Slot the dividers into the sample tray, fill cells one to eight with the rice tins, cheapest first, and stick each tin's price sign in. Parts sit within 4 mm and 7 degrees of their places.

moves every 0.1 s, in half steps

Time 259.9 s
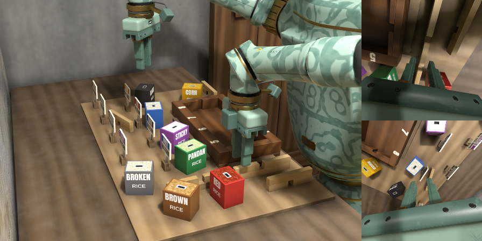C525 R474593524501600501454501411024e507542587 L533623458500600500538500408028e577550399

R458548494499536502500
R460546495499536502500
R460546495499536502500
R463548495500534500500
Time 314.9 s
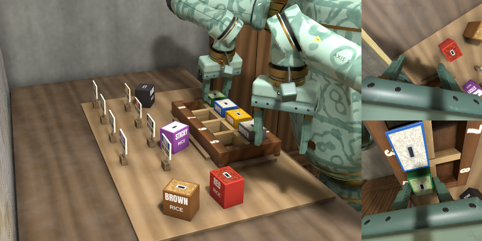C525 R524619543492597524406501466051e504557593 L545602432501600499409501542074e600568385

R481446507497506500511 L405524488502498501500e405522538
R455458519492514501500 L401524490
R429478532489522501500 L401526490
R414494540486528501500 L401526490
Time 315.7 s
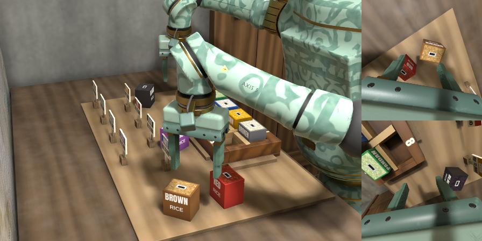C525 R495611555498599511400498495062e515557617 L505612428502600500409501541074e572577401

R411508540487530500500 L467532496
R415512538487526500500 L487520497
R425514533490524499500 L497508497
R447520526493518499500
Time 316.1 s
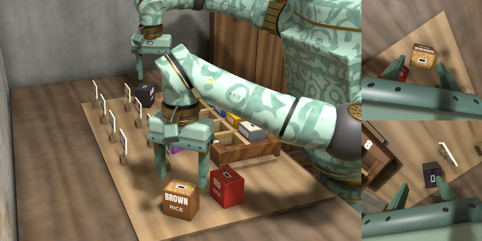C525 R477614563501600502401501515062e517560621 L500616427501600500409501541074e569581404

R467526514496512502500
R485520506499506502500
hold
hold
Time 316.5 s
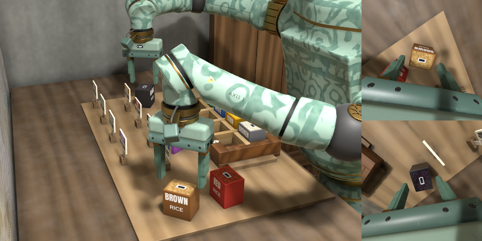C525 R472617566501600500402501521062e517562622 L500616427500600499409500541074e569581404

hold
L503512500
L503524500
L503532500
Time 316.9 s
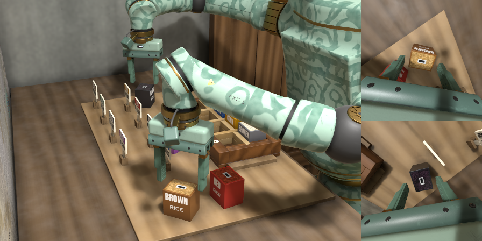C525 R472617566501600500402501521062e517562622 L500619427500600500409501541074e569582404

L503534500e482526524
L503530500
L504524498
L504514498
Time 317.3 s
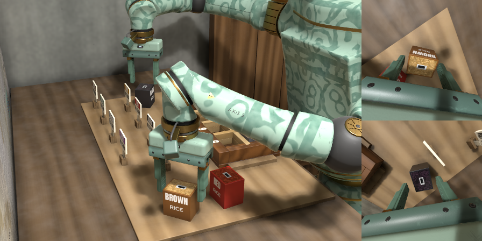C525 R472617566501600500402501521062e517562622 L500624427500600499409501541074e570587405

hold
hold
L504502498500502500460
L504502498500502500460
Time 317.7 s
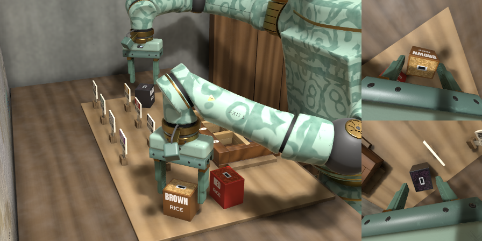C525 R472617566501600500402501521062e517562622 L500625427500600499409501541062e570587405

L504500498500500500460
L504500498500500500490
L503498500500500500490
L503484500502500501490
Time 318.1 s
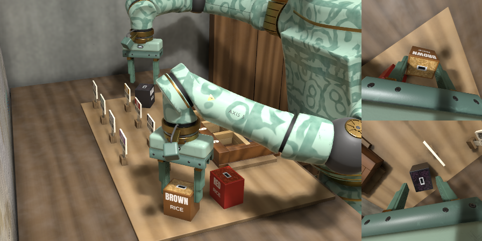C525 R472617566501600500402501521062e517562622 L500625427501600499409501542058e570587405

L503464500
L506440502500502500500
L511426512500504500500
L523430535500514500500
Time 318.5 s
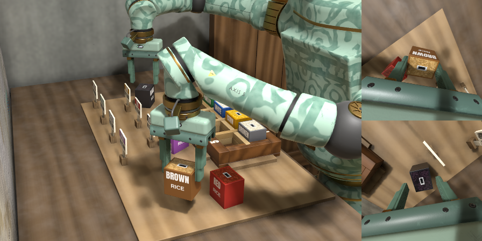C525 R472617566501600500402501521062e517562622 L501612429500600499410500543058e569579403

L536446559500524500500
L545472577500532500500
L547492584501536498500
L549504588501536498500
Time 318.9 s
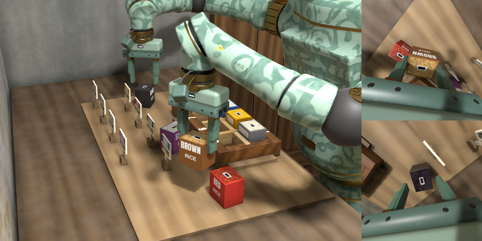C525 R472617566501600500402501521062e517562622 L509607445500600499422501563058e568574403

L550504589501536498500
L552504591501536498500e462506542
L551504588501536498500
L550506589500536500500
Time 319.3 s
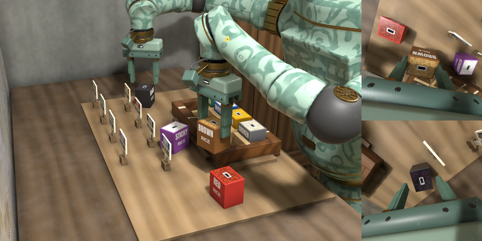C525 R472617566501600500402501521062e517562622 L519607464501600499441501581058e564575408

L549506588502536501500
L548508582503534500500e458488553
L543512573501530498500
L531518553500522500500
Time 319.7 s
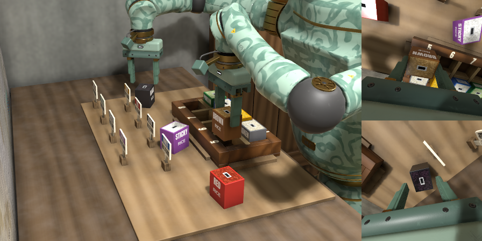C525 R472617566501600500402501521062e517562622 L527609481500600499461501592058e558573415

L521524534502514501500
L513518516503508500500
hold
hold
hold
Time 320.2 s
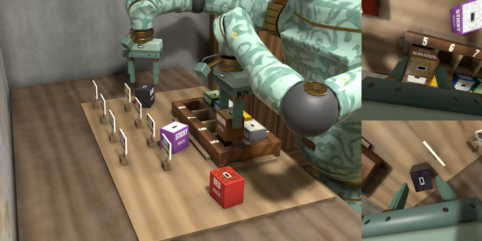C525 R472617566501600500402501521062e517562622 L529612484500600500466500594058e557576417

L504506498
L503510500
L503514500
L501516498
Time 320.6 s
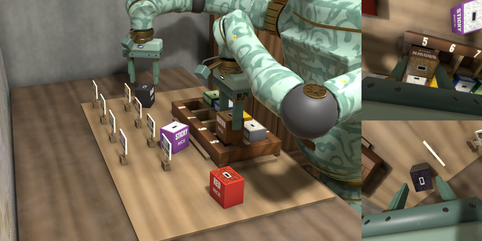C525 R472617566501600500402501521062e517562622 L529614484501600500466500594058e557578417

L503520497
L504524498
L504528498
L503530500
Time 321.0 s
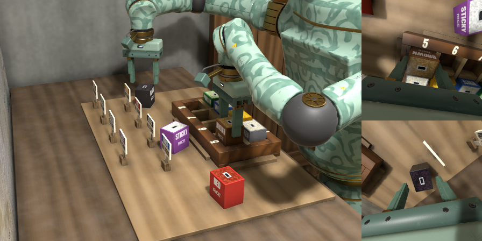C525 R472617566501600500402501521062e517562622 L529619484500600500466500594058e557582418

L503528497
L504520498
L504510498
L503504500
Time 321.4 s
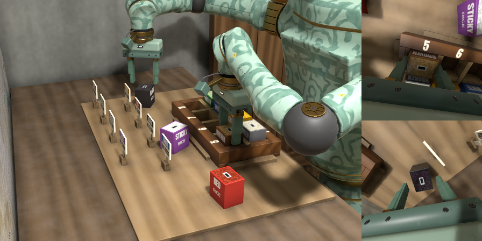C525 R472617566501600500402501521062e517562622 L529623484500600500466500594058e558585418

hold
hold
L501502498500500500510
L501502498500500500505
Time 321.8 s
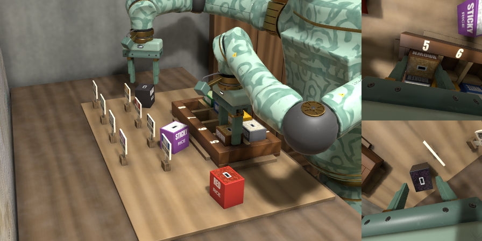C525 R472617566501600500402501521062e517562622 L529623484501600499466501594063e558585418

hold
L504502498
L504490498
L504472498e483478520
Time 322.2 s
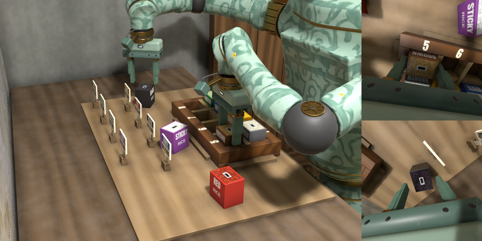C525 R472617566501600500402501521062e517562622 L529622484501600499466501594063e558585418

L497454500500496500500e479460524
L483444504500490500500e474446531
L461452509500482500500e470450542
L438474518500472500500e464470558
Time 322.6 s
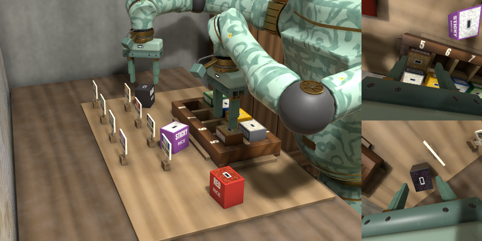C525 R472617566501600500402501521062e517562622 L524612485501600499459501591063e555575420

L421496522500464500500e462486573
L417506524499462502500e463496581
L418510523500462503500
L424514522500464503500
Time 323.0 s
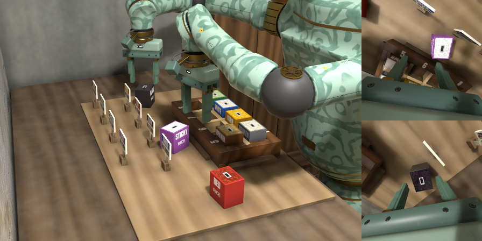C525 R472617566501600500402501521062e517562622 L507612490501600499437502577063e549574431

L435520518500468503500
L456528512500478503500
L476526506500488503500
hold
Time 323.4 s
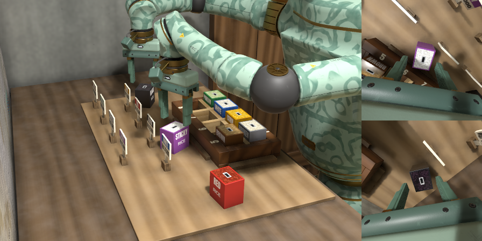C525 R472617566501600500402501521062e517562622 L496616493501600499425502566063e546575440

L501504498
hold
hold
L503512500
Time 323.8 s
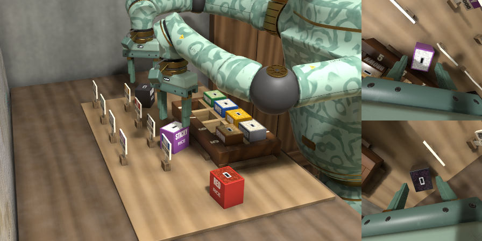C525 R472617566501600500402501521062e517562622 L496617493500600499424501565063e546576440

L504522501502500501500
L504532501
L504534498
L504530498
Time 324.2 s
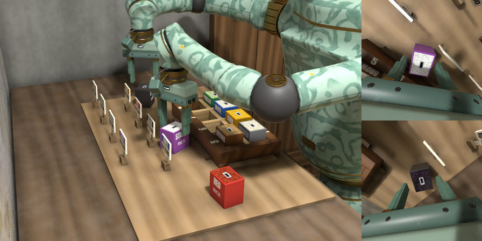C525 R472617566501600500402501521062e517562622 L496623494500600499424501565063e547580440

L504522498
L504512498
hold
hold
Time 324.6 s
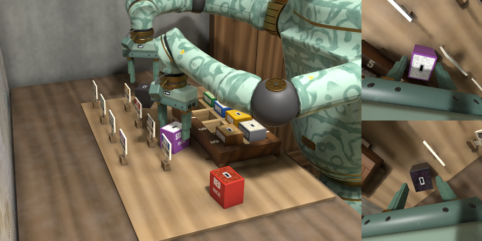C525 R472617566501600500402501521062e517562622 L496625494500600499424501565063e547582440

L504500498499500502460
L504500498500500500460
L504500498502500501460
L504500498502500501490
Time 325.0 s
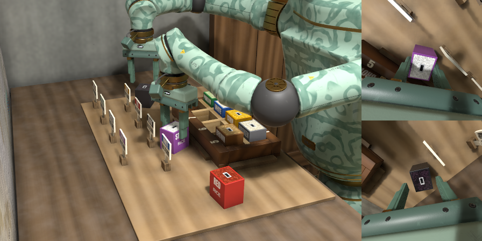C525 R472617566501600500402501521062e517562622 L496625494500600499424500565045e547582440

L504498498500500500490
L504482498500500500490
L504462498
L507438498500498500500
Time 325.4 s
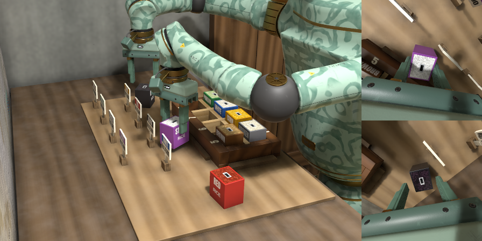C525 R472617566501600500402501521062e517562622 L496620494500600499424500565045e547580440

L510422501500494500500
L519426503500482500500
L529444506500472500500
L535470506500466500500
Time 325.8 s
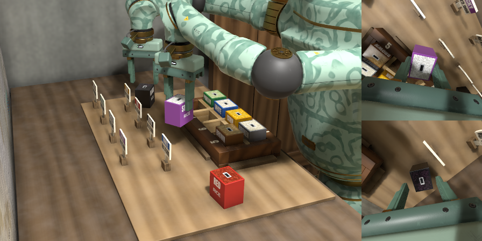C525 R472617566501600500402501521062e517562622 L499606495499600499416500553045e547567438

L536488507500464500500
L536496507501462498500
L535498508501464498500
L535498508500464500500e497488516
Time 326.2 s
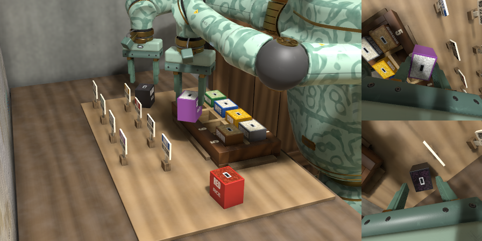C525 R472617566501600500402501521062e517562622 L506605497500600499404500529045e548562436

L536498507500464500500
L535498506500464500500
L535496506500464500500
L536496507500464500500
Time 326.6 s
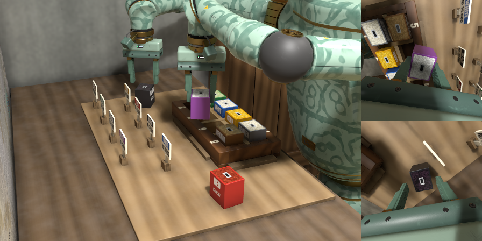C525 R472617566501600500402501521062e517562622 L512605499499600499400499503045e549558434

L536498507503464500500
L535498508503464500500
L535502508501464498500
L533512507500468500500
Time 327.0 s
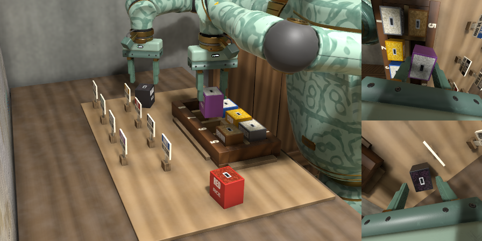C525 R472617566501600500402501521062e517562622 L519605501500600499403499476045e550553433

L527528505500472500500
L519538503500482500500
L510540501500492500500
L507526498
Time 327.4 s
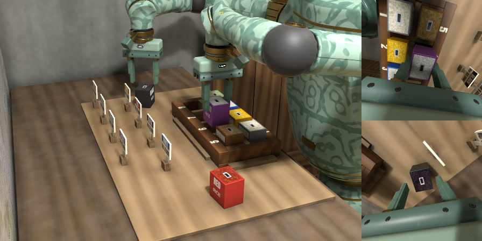C525 R472617566501600500402501521062e517562622 L522612502499600499406499465045e550555432

L507512498
L504502498500500500500
hold
hold
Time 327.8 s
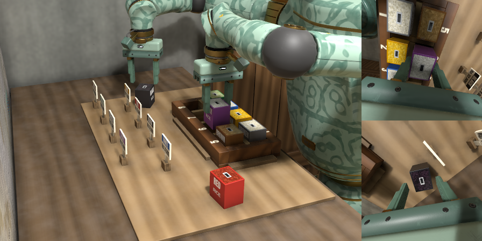C525 R472617566501600500402501521062e517562622 L522613502500600499406499465045e550556432

L503502497
L501504496500498500500
L501510496
L503516497
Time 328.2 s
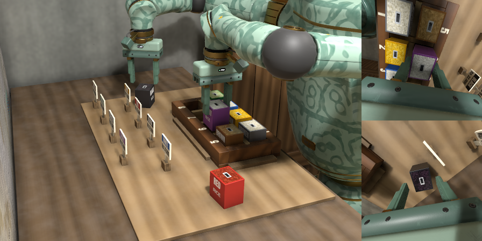C525 R472617566501600500402501521062e517562622 L522614501500600499406500465045e550556432

L504520498
L504522498
L504528498
L504530498e488534524
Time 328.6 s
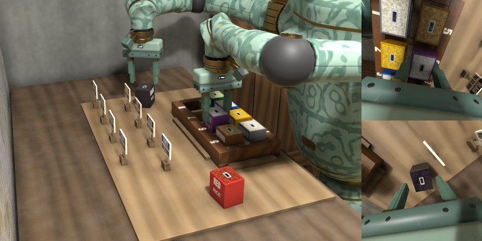C525 R472617566501600500402501521062e517562622 L522619501500600499406500465045e549559432

L503528500e489532522
L503520500
L504512498
hold
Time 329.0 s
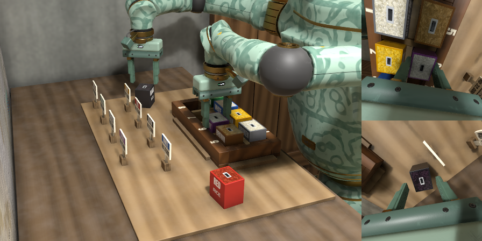C525 R472617566501600500402501521062e517562622 L522623501500600499406499465045e549564432

hold
L504502498501500498510
L504502498501500498506
hold
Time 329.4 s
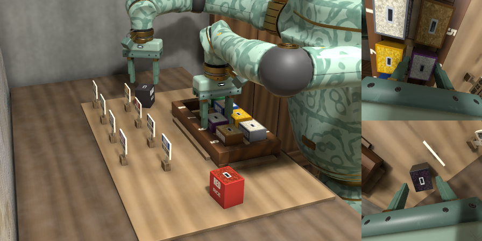C525 R472617566501600500402501521062e517562622 L522623501501600499406500465051e549564432

hold
L503490497
L501472498
L502458488
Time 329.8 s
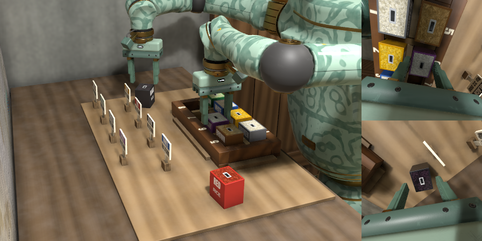C525 R472617566501600500402501521062e517562622 L522619501501600499406500465051e549562432

L503452469499498502500
L502460439499496502511
L502474410500494500500
L502490392500494500500
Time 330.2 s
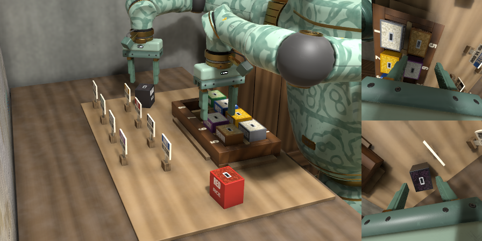C525 R472617566501600500402501521062e517562622 L522611488500600499408500462062e554556423

L503496385500494500500
L503500385500494500500
L503500385
L503500385498496499500e540518453
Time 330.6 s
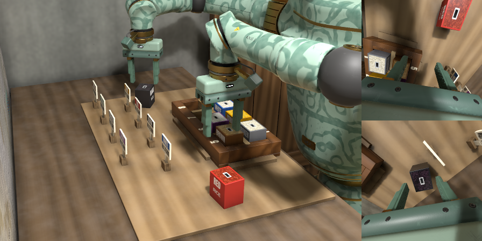C525 R472617566501600500402501521062e517562622 L523611464499600500409499459062e567558406

L503500385498494499500e540516458
L502504389500494500500
L501512396500494500500
L504524417
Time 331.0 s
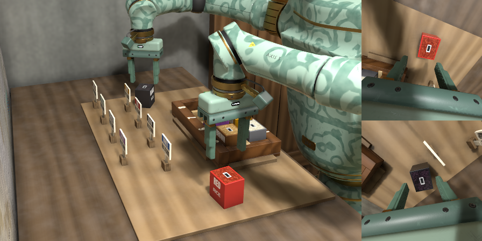C525 R472617566501600500402501521062e517562622 L523612443500600500411500455062e580562395

L503534447498496499500
L502532473
hold
hold
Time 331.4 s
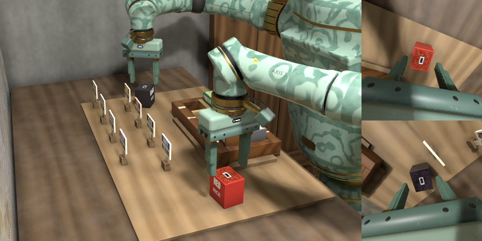C525 R472617566501600500402501521062e517562622 L523616438501600500411501454062e583566392

hold
hold
L503514500
L504524501500502500500
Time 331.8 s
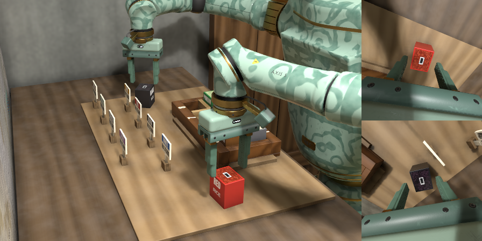C525 R472617566501600500402501521062e517562622 L523618438501600500411500454062e583566392

L504534501
L503536500
L501532498
L501524498
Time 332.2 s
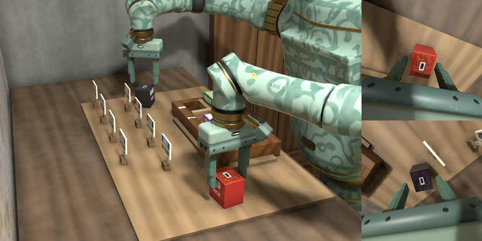C525 R472617566501600500402501521062e517562622 L523624438501600500411501455062e583570392

L503514500
hold
L504502498
L503502497499500502460
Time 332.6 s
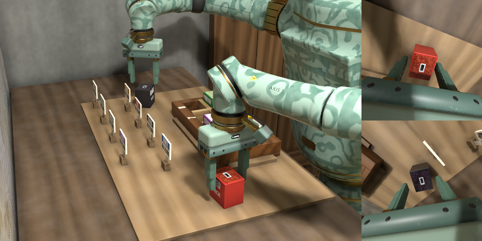C525 R472617566501600500402501521062e517562622 L523625438501600500411500455061e583571392

L503502497499500502460
L504502498500500500460
L504502498500500500490
L503498500500500500490
L501484498500500500490
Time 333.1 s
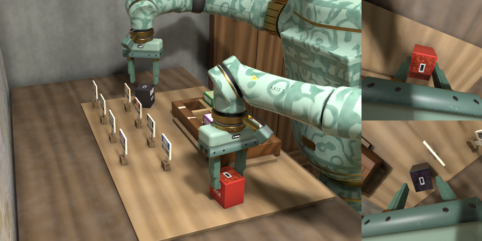C525 R472617566501600500402501521062e517562622 L523625438500600499411500455045e583571392

L501464498
L503440503
L504426514
L502428541500502500500
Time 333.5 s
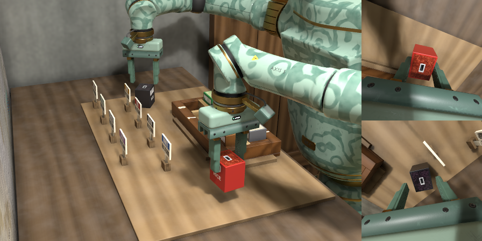C525 R472617566501600500402501521062e517562622 L523614439500600499411500455045e582564393

L497442568
L496464588500504500500
L496482598502506501500
L497492602
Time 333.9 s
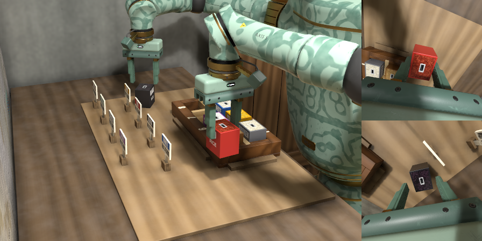C525 R472617566501600500402501521062e517562622 L521605456500600499410500457045e572555401

L496494604503504500500
L496494604501504498500
L496496604500504500500e431492594
L499496604502506501500
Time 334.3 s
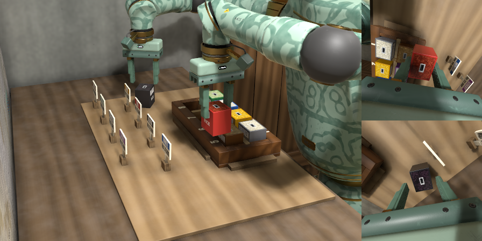C525 R472617566501600500402501521062e517562622 L519604478501600498409500460045e560552416

L496496604
L496494604502504501500
L496494604502504501500
L496498601502504501500
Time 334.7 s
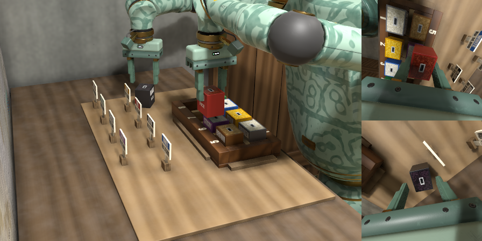C525 R472617566501600500402501521062e517562622 L517602500501600498407500463045e551549433

L497506597502504501500
L498524580502504501500
L499540557
L500546531502502501500
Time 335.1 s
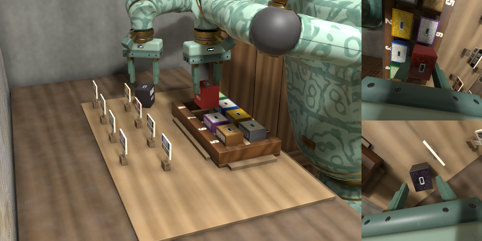C525 R472617566501600500402501521062e517562622 L516607517501600498406500465045e546551449

L501544511
L503528503
L504510498502500501500
hold
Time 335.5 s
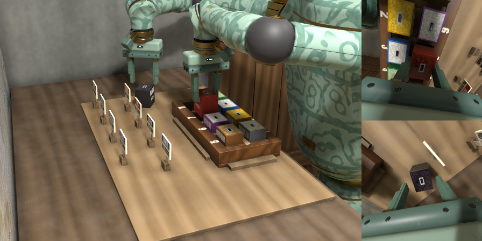C525 R472617566501600500402501521062e517562622 L516613519500600499406500465045e545555451

hold
L501504496
L500508494502500501500
L501512496
